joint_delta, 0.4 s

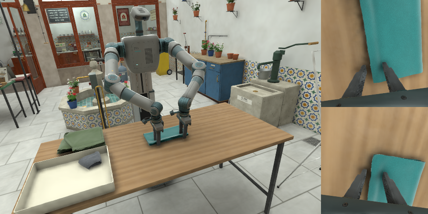R joints 68 14 -100 61 -95 72 -43, 639 -89 23, -15 0 -99, -99 -4 15, 46. L joints 68 16 -102 63 86 -71 -39, 635 105 24, -16 -1 -99, -99 -3 16, 46. Torso joints 855. Base. Camera 1693 -371 728, -88 27 -39, 32 94 -7

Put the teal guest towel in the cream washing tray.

R494495499487499495493500 L493495501487497505493500 B500500500
